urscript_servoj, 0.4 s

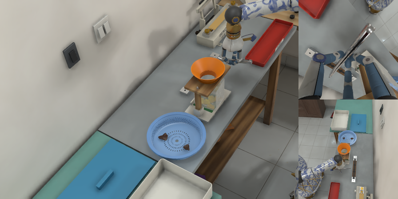R joints 9 68 72 71 -62 82 -63, 583 232 110, -1 0 -100, -48 87 0, 7, tips 0 -21 145, 4 4 144, -7 3 143. Torso joints 493. Base. Camera -343 1258 1330, 60 -36 -72, -62 -78 -12
servoj([0.1626, 1.1822, 1.2611, 1.2310, -1.0906, 1.4357, -1.1042])
rq_move(243)
set_thumb([0.000, -0.021, 0.145])
set_index([0.004, 0.004, 0.144])
set_middle([-0.007, 0.003, 0.143])
set_torso([0.493])
set_base([0.000, 0.000, 0.0000])

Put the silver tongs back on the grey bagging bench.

servoj([0.1972, 1.2103, 1.2155, 1.3413, -1.1526, 1.2818, -1.0370])
rq_move(255)
set_thumb([0.000, -0.009, 0.140])
set_index([-0.009, -0.005, 0.134])
set_middle([0.005, -0.003, 0.136])
set_base([0.000, 0.000, -0.0001])
